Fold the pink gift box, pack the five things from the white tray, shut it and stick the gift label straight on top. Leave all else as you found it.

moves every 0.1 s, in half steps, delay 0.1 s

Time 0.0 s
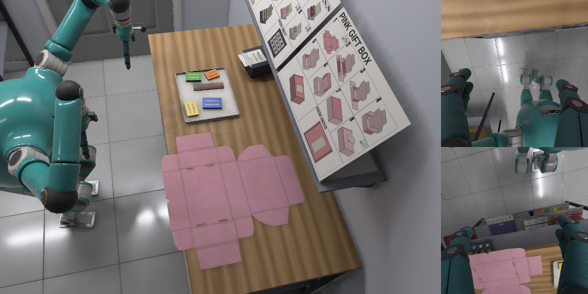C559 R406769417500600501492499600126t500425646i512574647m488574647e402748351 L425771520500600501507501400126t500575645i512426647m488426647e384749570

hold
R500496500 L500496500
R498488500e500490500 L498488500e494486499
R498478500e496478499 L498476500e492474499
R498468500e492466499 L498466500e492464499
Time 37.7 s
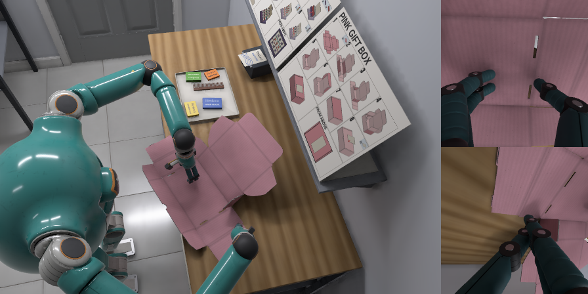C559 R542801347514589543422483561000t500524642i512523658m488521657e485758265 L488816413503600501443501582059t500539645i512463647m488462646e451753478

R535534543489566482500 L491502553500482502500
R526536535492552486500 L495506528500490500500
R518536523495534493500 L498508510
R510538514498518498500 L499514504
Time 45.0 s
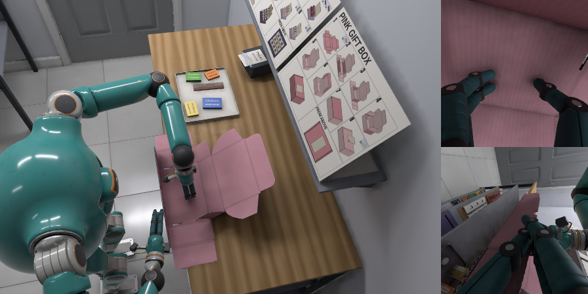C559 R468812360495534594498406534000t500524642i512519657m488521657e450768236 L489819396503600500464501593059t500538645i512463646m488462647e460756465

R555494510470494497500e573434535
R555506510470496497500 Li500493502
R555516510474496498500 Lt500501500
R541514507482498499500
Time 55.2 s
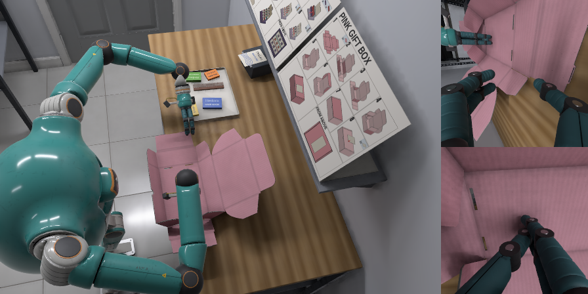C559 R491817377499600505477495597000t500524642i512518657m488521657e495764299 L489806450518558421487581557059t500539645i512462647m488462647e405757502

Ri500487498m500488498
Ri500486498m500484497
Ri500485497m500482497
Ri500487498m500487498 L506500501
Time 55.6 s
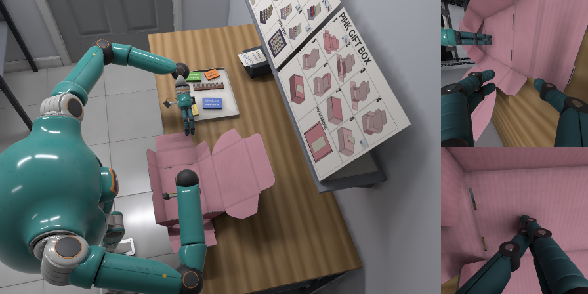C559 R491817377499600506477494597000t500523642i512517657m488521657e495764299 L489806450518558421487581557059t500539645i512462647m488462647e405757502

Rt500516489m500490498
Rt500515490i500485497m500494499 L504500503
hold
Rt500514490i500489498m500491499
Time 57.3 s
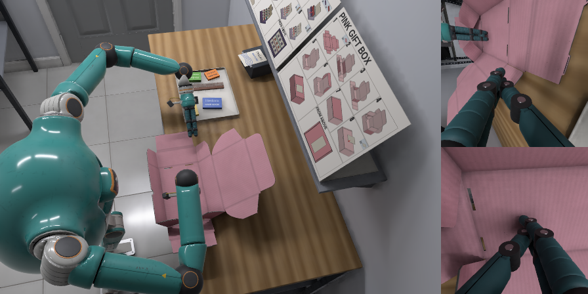C559 R491817377500600506477494597000t500523642i512515656m488519657e495764299 L493810454517560422486580558000t500480644i512477658m488476658e408759501

Rt500516489i500496500 L559554520506500501500i500509499m500509499
Rt500515490i500498500m500479495 L545538475
L533526427i500509499m500509499
Rt500513491i500496500m500477494 L517508428502500500500m500509499
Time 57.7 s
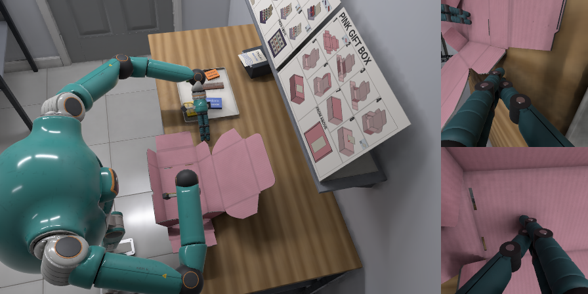C559 R491817377499600506477494597000t500523642i512516656m488520657e495764299 L505820453517562424486578561000t500479643i512476658m488476658e422767494

Rt500514490i500495499 L497494457
Rt500514490i500494499 L477478482502498500500
Ri500491498m500487497 L459468491
Ri500488498 L456464484502500500500e459462525
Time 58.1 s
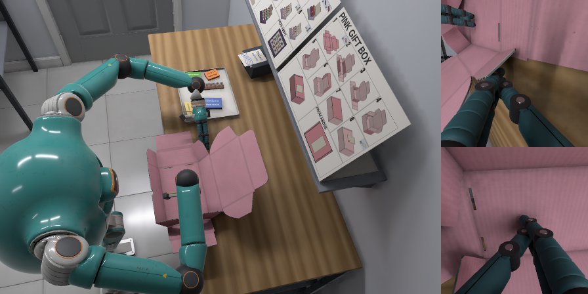C559 R491817377499600506477494597000t500523642i512516656m488519657e495764299 L503818445517563425485577562000t500479643i512476658m488476658e421767495

Ri500487498m500486497 L459468469
Ri500486497m500489498 L472474452504500503500
Rm500493499 L484484442504500503500
Rt500516489i500486497m500494499 L494488438506496501500
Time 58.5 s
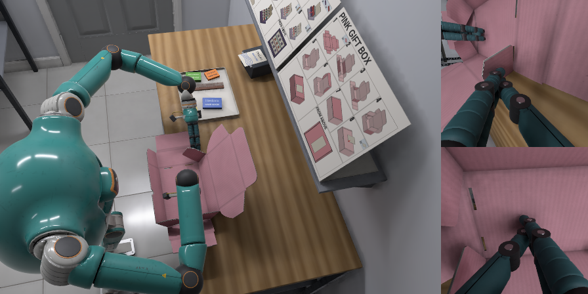C559 R491817377499600506477494597000t500523642i512516657m488519657e495764299 L495811437517566426485575564000t500479643i512477658m488476658e414760499

Rt500514490i500484497 L500494439510490502500
L507506446510488504500
Rt500516489i500483496 L518518454510488504500
Rt500514490i500483496 L525524464510490504500e537500486
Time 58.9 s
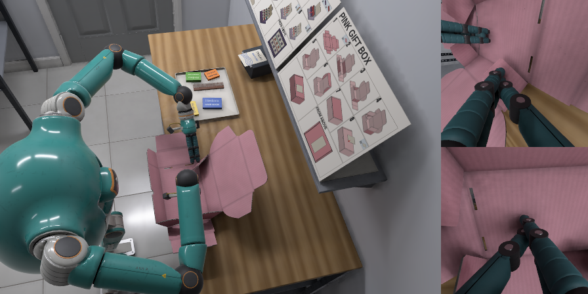C559 R491817377499600506477494597000t500523642i512517657m488520657e495764299 L495811424521570432479571567000t500479643i512476658m488476658e417758499

Ri500482496 L527522474510492504500
Rt500516489i500481496 L523518486506494503500
Rt500514490i500481495 L515514493
Ri500480495 L503500505
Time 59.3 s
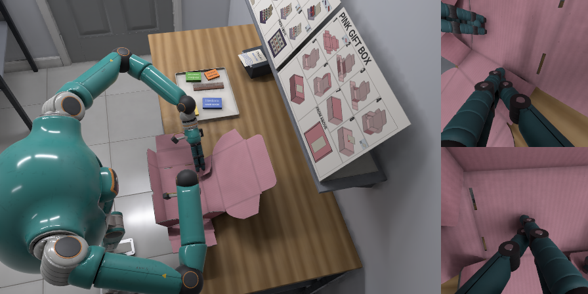C559 R491817377499600506477494597000t500523642i512516657m488520657e495764299 L500815419523574437473567569000t500479643i512476658m488476658e424759496

Rt500516489i500479494 L493484519496504497500
Rt500514490i500478494 L483476538492510497500
Ri500477493 L476474555489514496500
Rt500516489i500475492 L477484563487514496500
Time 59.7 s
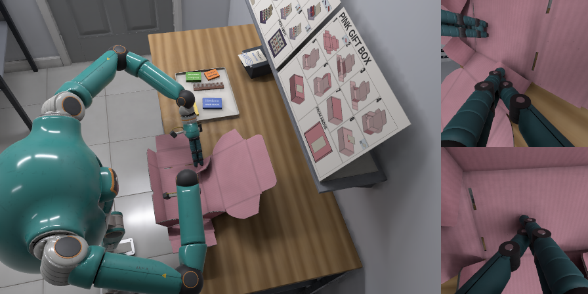C559 R491817377499600506477494597000t500523642i512516657m488519657e495764299 L497811425521571433478570568000t500479643i512476658m488476658e421758497

Rt500514490i500474492 L479498563484514497500
Ri500474492 L463502561486510498500
L440500557488504498500e433478521
Ri500473491 L419498549490502498500
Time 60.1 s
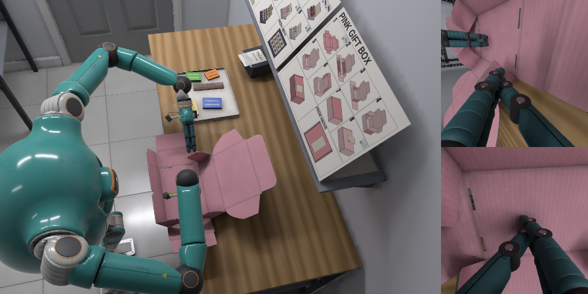C559 R491817377499600506477494597000t500523642i512515656m488518657e495764299 L489810438517564425485577562000t500479643i512476658m488476658e411758501

Rt500516489 L405498545490500498500
Rt500514490i500472491 L402502536490500498500
L406510528490500498500
Ri500472491 L408516517490500498500e441442500
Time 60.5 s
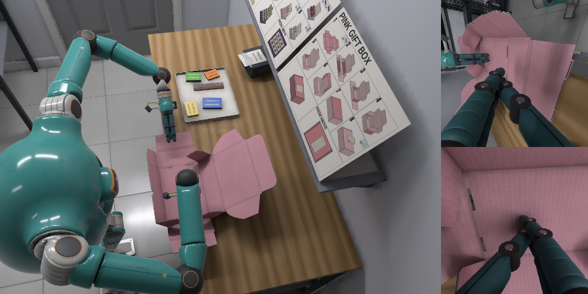C559 R491817377499600506478494597000t500523642i512515656m488518656e495764299 L468810447518558421487582556000t500479643i512476658m488476658e392748504

Rt500516489i500471490 L406524506492500499500e459438493
Rt500514490i500470490 L410530491494500499500
Rt500516489i500467489 L421534474496502499500
Rt500514490i500466488 L455532442
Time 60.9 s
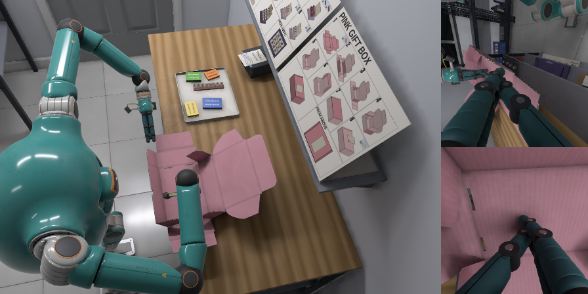C559 R491817377499600506478494597000t500523642i512515656m488518656e495764299 L448815447519554418488584552000t500479643i512476658m488476658e382736504

Ri500468489 L497520412
Ri500466488 L522506429
L532496469502500502500
Ri500465487 L541484499506500503500
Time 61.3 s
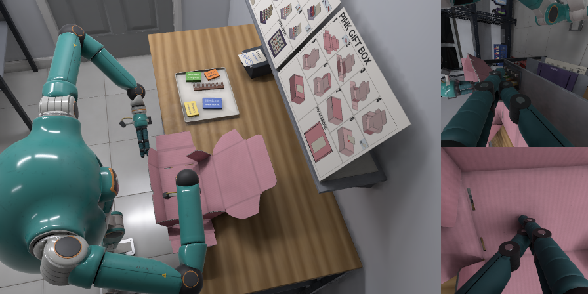C559 R491817378499600506478494597000t500523642i512515656m488518657e495764299 L447819432518553417488585552000t500479643i512476658m488476658e381742504

Rt500516489i500464486 L551476511510500502500
Rt500514490i500463486 L560474504512500502500
Ri500462485 L562478492513500504500
Rt500516488i500461485 L557482473513500504500
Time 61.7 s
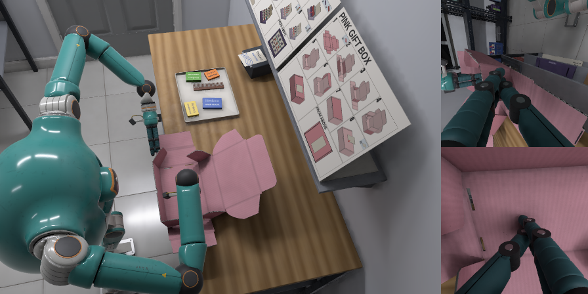C559 R491817378499600506478494597000t500523643i512514656m488518657e495764299 L458814433517559421487581558000t500479643i512476658m488476658e386743504

Rt500515490i500461484 L549486454514500502500
Ri500460484 L537492448514504502500
Rt500516488i500460483 L529496448514510502500
Rt500514490i500459483 L517506450511512504500
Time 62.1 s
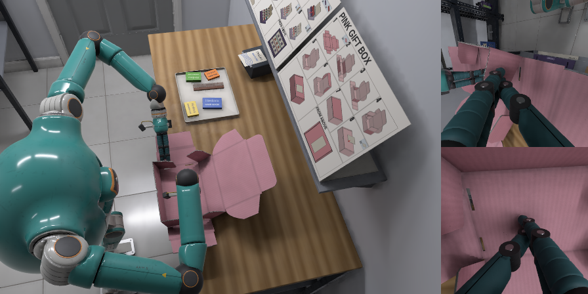C559 R491817378499600506478494597000t500523643i512514656m488518657e495764299 L467811424514568428487574566000t500479643i512477658m488476658e397748504

Rt500515490i500459482 L505516450510512504500
Ri500458482 L493518456510512502500e540518491
Rt500516488i500458481 L488516463508510501500e530510493
Rt500514490i500457481 L486512475506506501500
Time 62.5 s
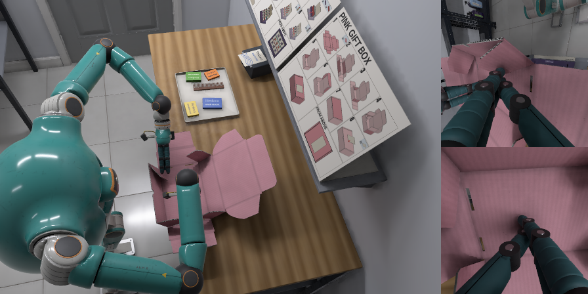C559 R491817378499600506478494597000t500523643i512513656m488518656e495764299 L467814414507573432492568573000t500479643i512476658m488476658e408754502

Rt500515489i500457480 L488510486
Rt500516488i500479493m500494499 L498498502498500500500
Rt500517488i500498500m500493499 L508484522496496499500
Ri500503501m500491499 L510478546492490499500
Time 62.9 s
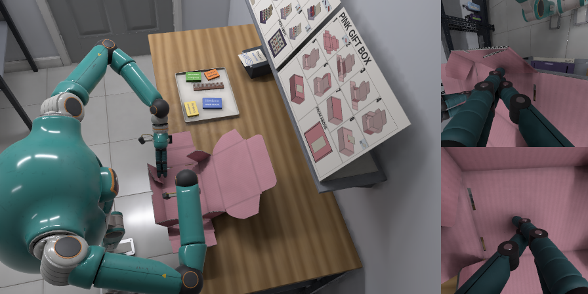C559 R491818377500600506477494597000t500523642i512506654m488519657e495764299 L465814412506574432493568573000t500479643i512476658m488476658e410755501

R501520494t500514490i500501500m500490499 L505480564488486498500
R501500496m500488498 L500490569484484499500
R501474496i500499500m500486498 L497502566481480505500
R498452500496502501500i500498500m500489498 L516502570475478530500
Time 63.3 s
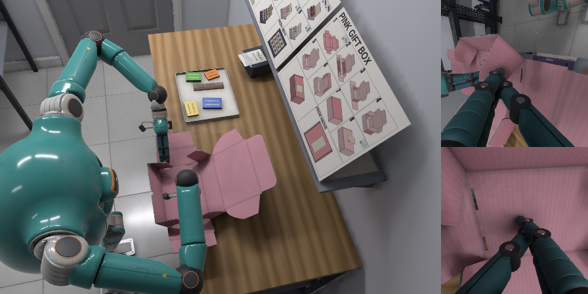C559 R491817376499600505478495597000t500525642i512510655m488521657e495764299 L466811426514567427485574565000t500479643i512476658m488476658e399748504

R496444501498504500500m500493499 L544496573465476559500e536538494
R488450508498514502500i500499500m500492499 L564498562465476571500
R479452515498530502500i500499500m500493499 L567504548472478570500
R466454522500546500500 L559514536476478569500
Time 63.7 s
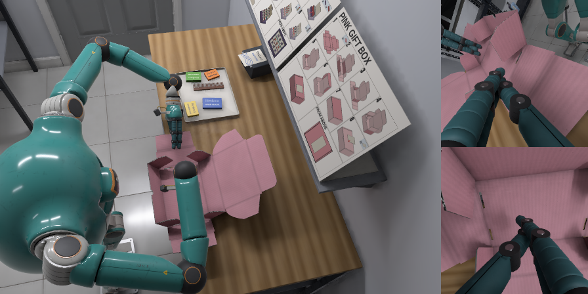C559 R489805378499600503486497599000t500525641i512510655m488522657e497758301 L476810440503552415443571541000t500479643i512476658m488476658e403754503

R454456529500562500500m500492499e507458540 L550524529480476568500
R443458537498578502500e507450552 L539528519483476566500e550564466
R438462542498588502500e501464563 L531526511485478564500e534570465
R441472538498582502500e500462559 L520522501489480555500e525552472
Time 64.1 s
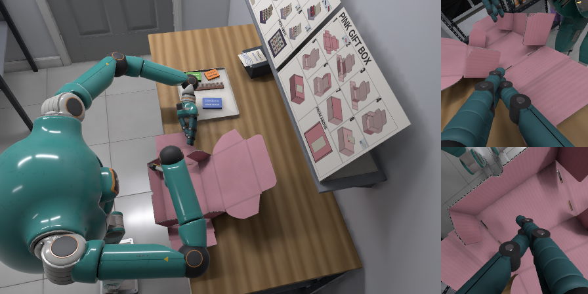C559 R478795385501600502536497593000t500525641i512510655m488522657e498750310 L486814445496537407409538519000t500479643i512476658m488476658e417767497

R450478532500570502500m500493499e498458548 L515510494493484541500e514532480
R457482527500562502500 L512502490494488535500e511520486
R457486527500558502500 L510502488496490536500e510516488
R470490519500542500500m500492499 L508500491498492524500e507512493
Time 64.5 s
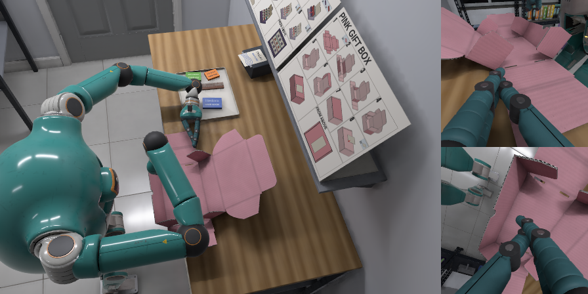C559 R467790392501600501578498562000t500525641i512510655m488522657e498743322 L489815444496530405400507506000t500479643i512476658m488476658e421775492

R488496508500518500500 L502500498
hold
L500502500500500500500
hold
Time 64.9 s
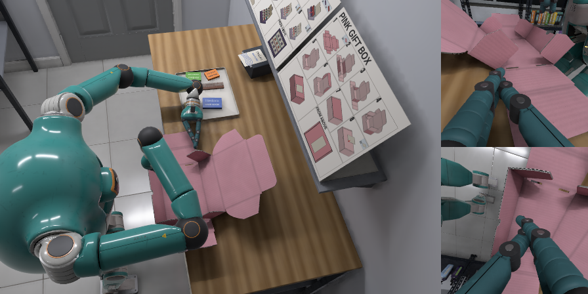C559 R464789394501600501586498552000t500525641i512510655m488522657e497741327 L490815443496529404400500504000t500479643i512476658m488476658e421777491

hold
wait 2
L498500498
L496502497
L498502500
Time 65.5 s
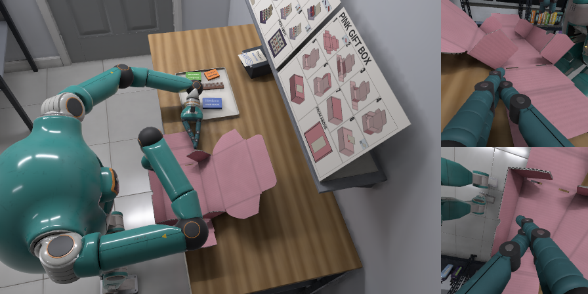C559 R465789394501600501586498552000t500525641i512510655m488522657e497742326 L490815443496529404400500504000t500479643i512476658m488476658e421777491

hold
R500500498
Lt500485490i500510499m500511499
Lt500509504i500492500m500493500
Lt500543513i500459494m500460494
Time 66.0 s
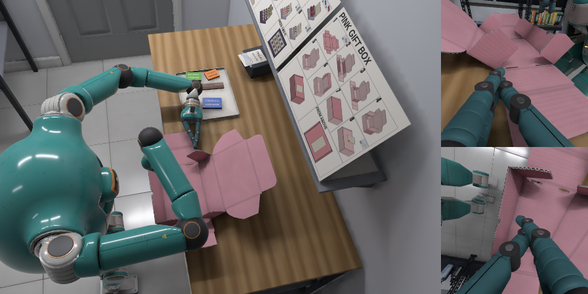C559 R465789393501600501586498552000t500525641i512510655m488522657e497742326 L490816443496529404400499504000t500478643i512476658m488475658e421777491

Lt500577509i500435481m500435481
Lt500600490i500436476m500435476
Lt500585474i500453474
hold
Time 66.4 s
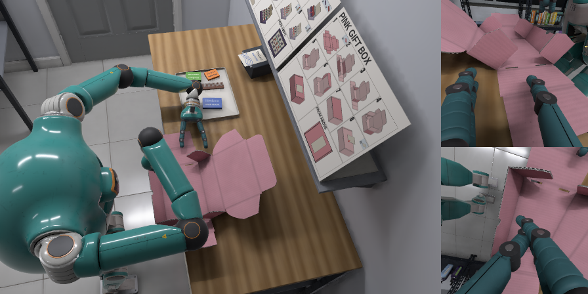C559 R465789393501600501586498552000t500525641i512510655m488522657e497742326 L490816443496529404400499504106t500546655i512423646m488422646e421777491

Lt500524483m500488489
Lt500512490m500492493
Lt500506494
Rt500509494i500501500m500489498
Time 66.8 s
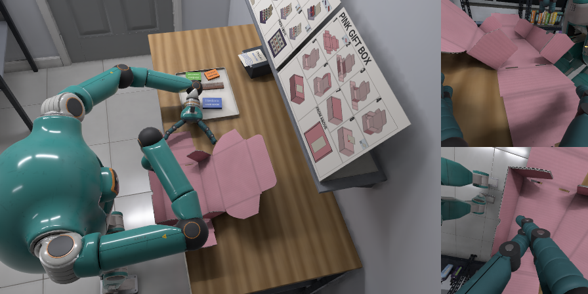C559 R465789393501600501586498552000t500525641i512510655m488522657e497742326 L490816443496529404400499504126t500598629i512398629m488401631e421777491

Rt500490506i500513502m500501500
Rt500458514i500535500m500520499
Rt500425512i500550497m500543494
Rt500408506i500555494m500548492
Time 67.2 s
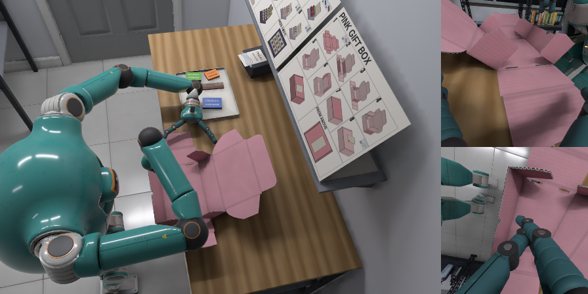C559 R465789393501600501586498552000t500522642i512512656m488522657e497742326 L490816443496529404400499504126t500601626i512398629m488398629e421777491

Rt500432496i500546490
Rm500521492
Rt500483493
hold
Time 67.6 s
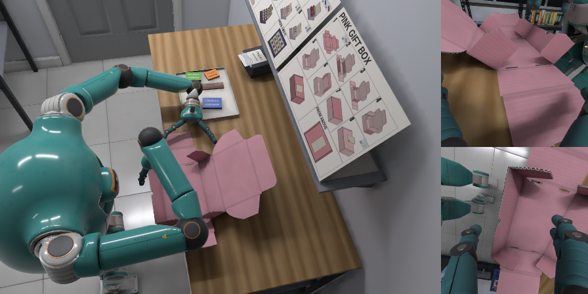C559 R465789393501600501586498552117t500434650i512569649m488568650e497742326 L490816443496529404400499504126t500601626i512398629m488398629e421777491

R495502503500506500500t500500497i500496499m500497498 L502500498
R482506513500522502500t500510499i500489500m500489500 L511502496
R470510521500534502500t500512500i500489500m500488500 L518504491
R468518523500534502500t500511500i500489500m500489500 L519504485
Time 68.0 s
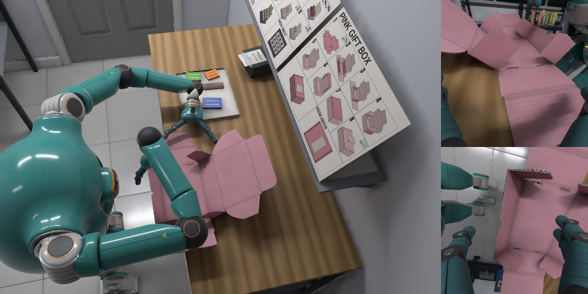C559 R463790395501600501589499545120t500431646i512568647m488568647e496742328 L491816443496529404400499504126t500601626i512398629m488398629e422777490

R473524518500528502500t500507500i500489500m500489500 L516502480
R482530511500520502500t500505500i500489500m500489500 L515502474
R491534507500512500500t500504500i500489500m500489500 L514502468
R497544504t500506500i500489500m500489500 L513502462
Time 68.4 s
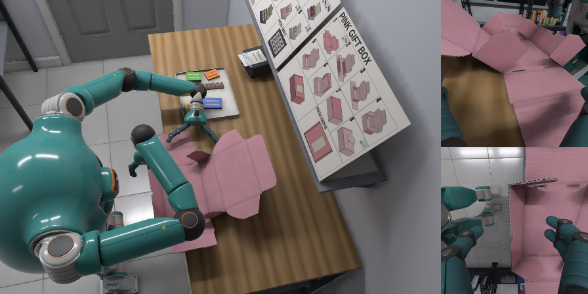C559 R457795398500600500597500525095t500442646i512554647m488554647e495745334 L495816439496529404400499504126t500601626i512398629m488398629e425778488

R498554502t500507500i500489500m500489500 L512502453
R498566500t500508500i500489500m500489500 L511502445
R500562498t500508500i500489500m500488500 L509500449e507504495
R500536500t500509500i500495500m500495500 L503500468
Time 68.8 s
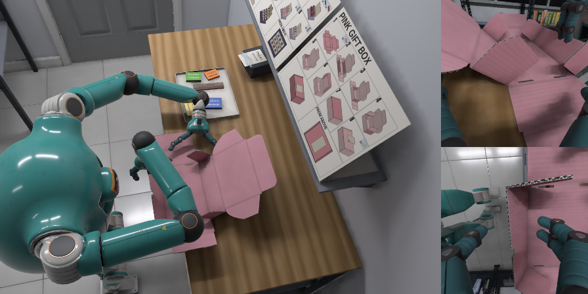C559 R457806399500600500597500523075t500450646i512542647m488541647e494752334 L497817429496529404400500504126t500601626i512398629m488398629e427781486

Rt500509500i500495500m500495500 L501500492
Rt500509500i500496500
Rt500502500i500499500m500499500
Rt500507499i500492499m500492499
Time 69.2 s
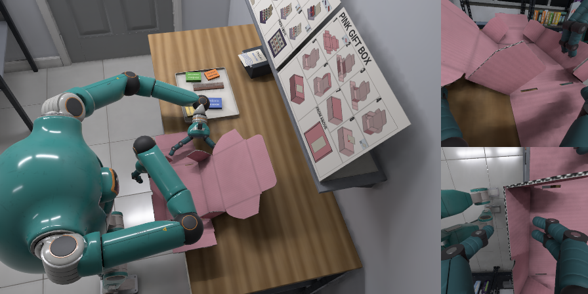C559 R457811399500600500597500523058t500460646i512535647m488534647e494755333 L498817425496529404400500504126t500601626i512398629m488398629e428781485

Ri500494500m500494500 L496500499
R506500501t500512500i500487500m500488500 L486500498
R512498502t500512500i500488500m500488500 L477500494
R514498502t500512500i500487500m500488500 L471500493
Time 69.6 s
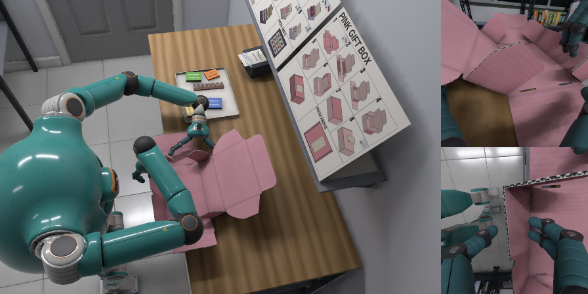C559 R457811399500600500597500523043t500467645i512528647m488528647e494755333 L497817424496529404400500504126t500601626i512398629m488398629e427781486

R511498504t500512500i500489500m500489500 L469498493
R511498504t500512500i500494500m500495500 L467496492
R511498504t500501500 L466494494
R512498502t500504498i500496498m500496498 L469492493
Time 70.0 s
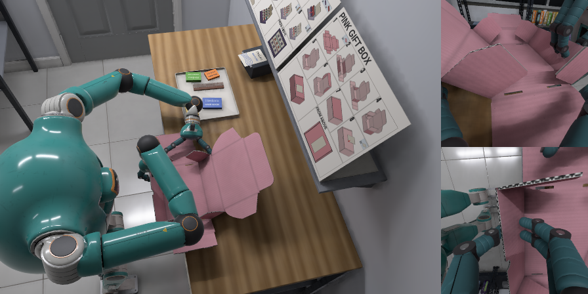C559 R460811400500600500597500523016t500481646i512514647m488515647e494754333 L490816423497529404400499503126t500601626i512398629m488398629e420780489

R512498502t500508495i500492496m500492496 L469492493
R512498502t500514493i500489495m500489495 L471492493500498500500
R511498504t500514494i500490496m500490496 L475492494e475486514
R510498504t500510495i500493497m500493497 L479494490500496500500
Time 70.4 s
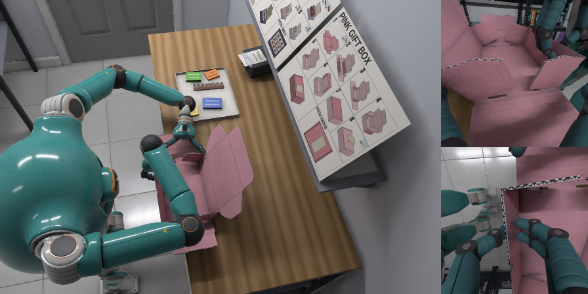C559 R462810400500600500597500523003t500488642i512508644m488508644e494754332 L483815421497529404400500503126t500601626i512398628m488398629e414779493

R508500503t500510496i500492497m500493498 L483496491500496500500
L489498496
R502500500t500509497 L496498499
Ri500493498 L500500498500500500500
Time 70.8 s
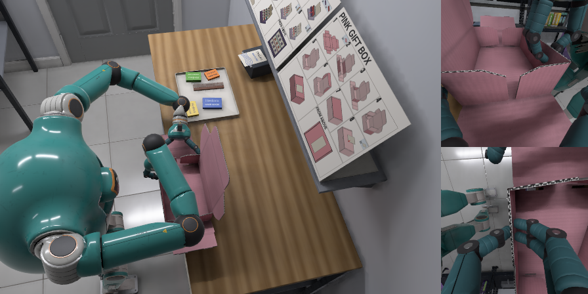C559 R464810401500600500597500523000t500490642i512506643m488506643e494753332 L479814420500529404400499500126t500601626i512397628m488398629e410777495

Rt500508497m500494498
Rt500506498i500494499m500495499 L500500498500498500500
R502500500t500505498i500495498m500496499 L501500492500490500500
R502502500t500504499i500497499m500497500 L502500486500484500500
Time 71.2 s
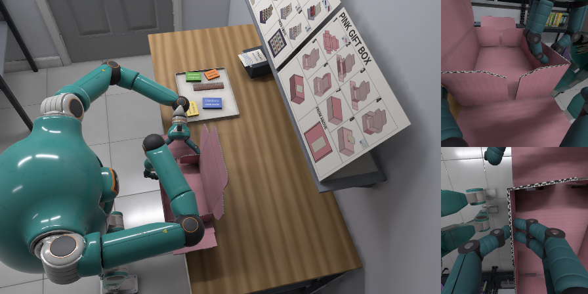C559 R464810401500600500597500523000t500490643i512506645m488506644e494753332 L480814419502529404400499498126t500601626i512398628m488398629e410777495

R502504500t500503499i500498499m500499500 L503500482500482500500
Rt500501500i500499500m500501500 L503500482500480500500
R502504498t500500501i500501500m500502500 L503502482500480500500
Rt500499501 L505500483500484500500
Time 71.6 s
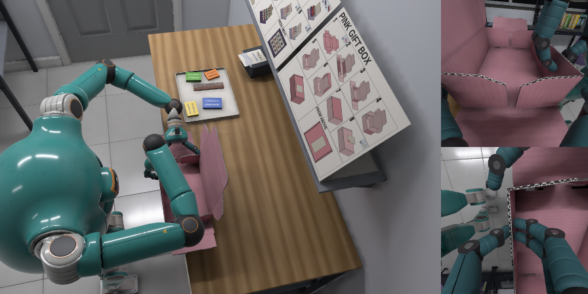C559 R464810401500600500597500523000t500489643i512506645m488506645e494754332 L481814416516529406401499483126t500601626i512397628m488398629e405777496

Ri500501501m500501501 L504500490500492500500
L500500498
Ri500501501m500501501
Rt500500501i500505501m500504501 L498500500500500500500
hold
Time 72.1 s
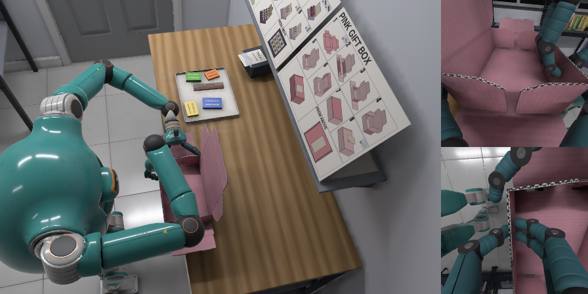C559 R464811400500600500597500523003t500487645i512507646m488508646e494754331 L481814414521529407402499478126t500601626i512397628m488398629e403777496

Rt500500501 L500500500t500495504m500506503
L501502504
L501502506t500496504
L503502509t500496504m500504502
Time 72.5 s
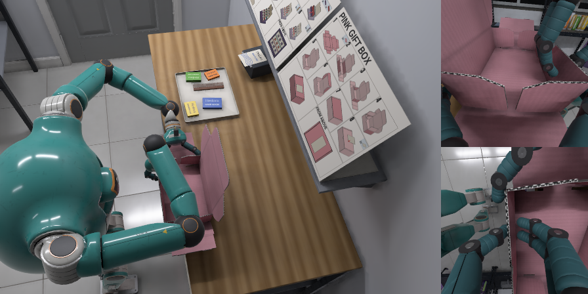C559 R464811400500600500597500523008t500486646i512512647m488511646e494754331 L481814414521529407402499478126t500597629i512398628m488404632e402777496

L503500509t500499501i500502502m500501501
L501500504t500498502i500504503m500502502
Rt500502500 Lt500497502i500506504m500504502
hold
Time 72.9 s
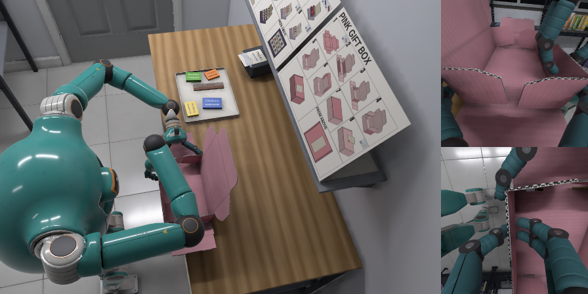C559 R464811400500600500597500523008t500486646i512512647m488512646e494754331 L482814416521529407402499478126t500596631i512399630m488406634e402777496

Lt500496503m500503502
Rt500501499 Lt500496503m500503502
Rt500496499i500504500m500505500 Lt500495504i500502502m500504503
R498500500t500491499i500508500m500508500 Lt500495503i500503502m500505503
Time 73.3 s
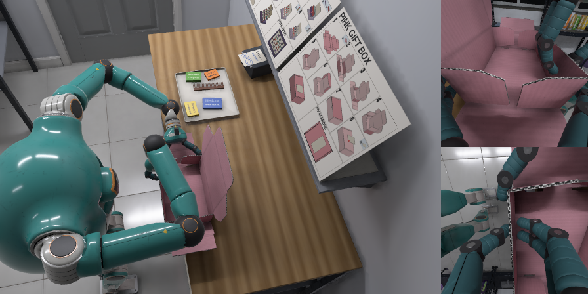C559 R464811400500600500597500523007t500487646i512512647m488512646e494754331 L482814416521529407402499478126t500593633i512402632m488408635e402777496

R496498499t500492500i500507500 Lt500495503i500504503m500506503
R496492499 Lt500494503i500505503m500507503
R498478500 Lt500497502i500503502m500505503
R500446500 Lt500499501i500501500m500503502
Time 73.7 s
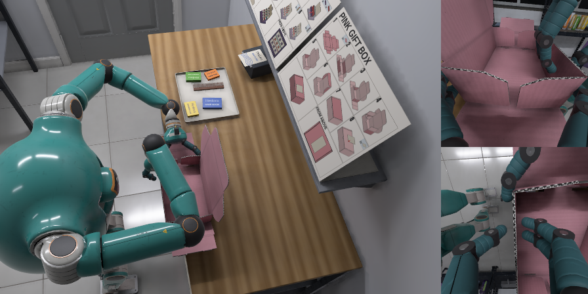C559 R464809400500600500597500523022t500479645i512519647m488519647e494753332 L482814416521529407402499478126t500590635i512405634m488411636e402777496

R502422498e506448503 Li500499499m500503502
R503430494500494498500 Lt500501500i500501500m500501501
R507450483503484496500
R516468454506460491500
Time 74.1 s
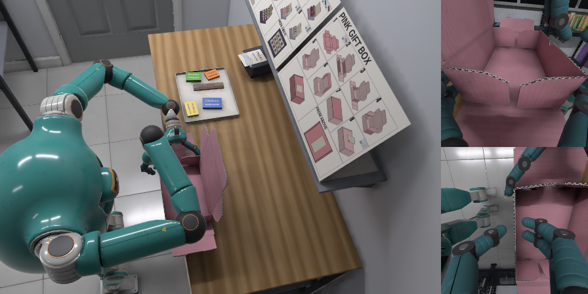C559 R464795399501600501596499526023t500479645i512519647m488519647e495745332 L482814416521529407402499478126t500592634i512406634m488410636e402777497

R527478426511436486500
R533484402516420480500
R539486391518412479500
R539486389520416479500 Lt500499500m500501500
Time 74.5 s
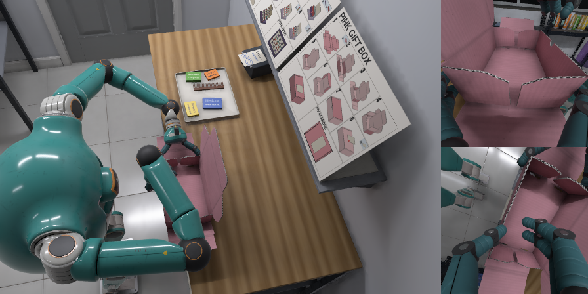C559 R471790382510599514570483569023t500479645i512519647m488519647e499742313 L482814416521529407402499478126t500593634i512406634m488410636e402777497

R538486395521424481500
R539484403523434486500 Li500499500
R538482411524442492500
R536482419525448496500 Lt500500501m500500501
